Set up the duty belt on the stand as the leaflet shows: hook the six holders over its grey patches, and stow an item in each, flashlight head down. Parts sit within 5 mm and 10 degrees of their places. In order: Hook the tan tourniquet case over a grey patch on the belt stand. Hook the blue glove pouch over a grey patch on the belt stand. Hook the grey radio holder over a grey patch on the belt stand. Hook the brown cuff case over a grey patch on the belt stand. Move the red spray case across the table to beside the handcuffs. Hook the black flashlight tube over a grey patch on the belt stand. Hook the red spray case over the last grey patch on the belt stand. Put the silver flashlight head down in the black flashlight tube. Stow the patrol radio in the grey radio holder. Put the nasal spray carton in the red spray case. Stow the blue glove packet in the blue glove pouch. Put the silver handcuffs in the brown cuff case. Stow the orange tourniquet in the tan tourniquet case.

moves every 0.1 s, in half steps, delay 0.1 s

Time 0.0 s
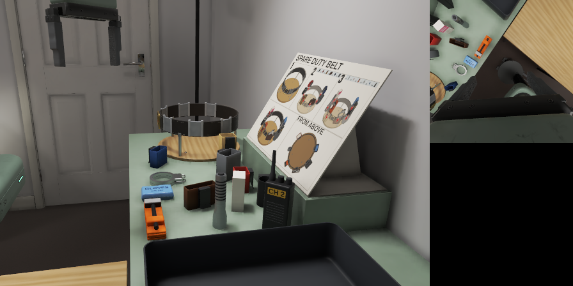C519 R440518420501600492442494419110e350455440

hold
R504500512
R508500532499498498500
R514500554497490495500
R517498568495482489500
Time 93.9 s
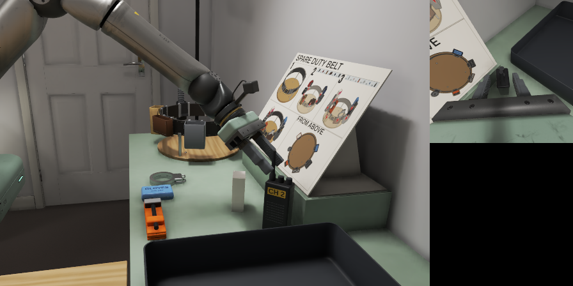C519 R532569424565564460448500415048e417484438

R513534486
R520544485
R520544490
R516538492
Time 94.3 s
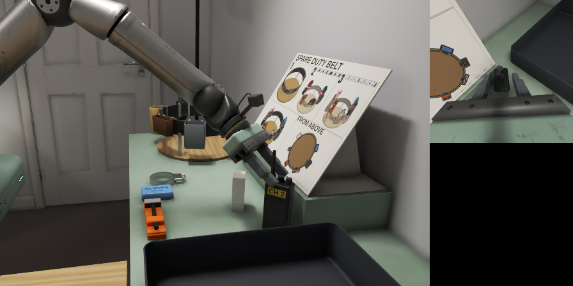C519 R536578422565564460448500415048e422490438

R510528493
R504516495
R502506499500500500460
R502500499500500500460
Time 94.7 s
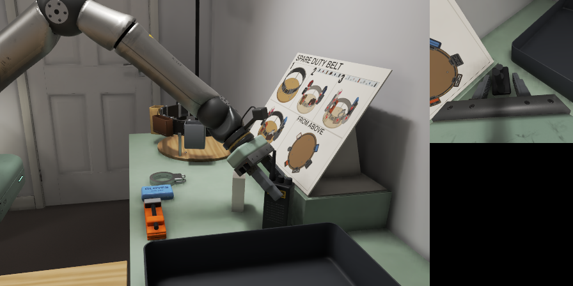C519 R537582421565564460448500415044e425493438

R502500499500500500460
R500500500500500500490
R500500500500500500490
R500500500500500500490
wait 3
R500480500
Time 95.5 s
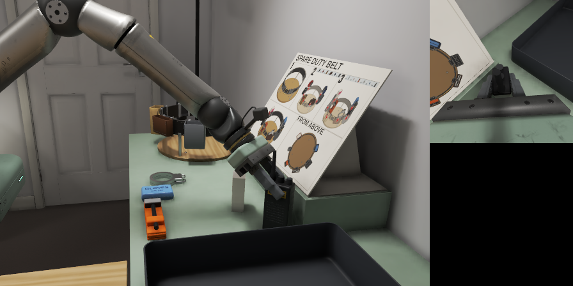C519 R537582420565564460448500415034e425493438

R499456503
R494428510
R488414524500496500500
R474414554500490500500
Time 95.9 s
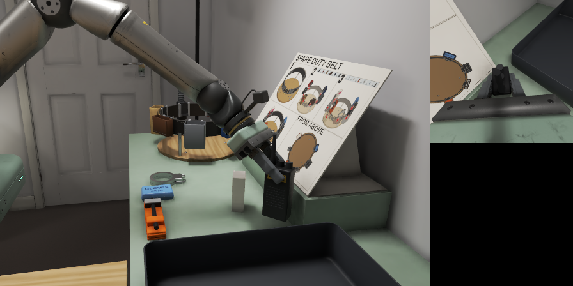C519 R536569423565565461449500414034e419486437

R462422578501486497500
R455438595501484497500e446450517
R449452603500482500500
R448464605500482500500
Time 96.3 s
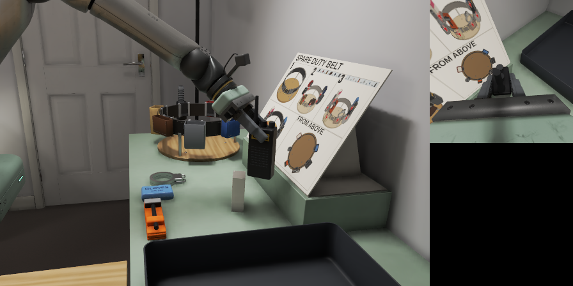C519 R526554443570564469460501409034e407475441

R448466608502482499500
R446468609503482501500
R445470607503480501500
R446472609500480500500
